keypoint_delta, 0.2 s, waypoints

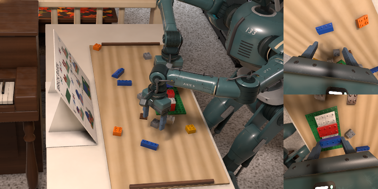R 197 1083 1578, 0 100 0, -99 0 -16, 63. L 144 1095 1338, 1 100 1, -65 0 76, 80. Base. Camera 1189, 5 59 81, 100 -9 0

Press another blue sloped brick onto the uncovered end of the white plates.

R500501499491501499510501502 L492513473481500476518499519 B500500500
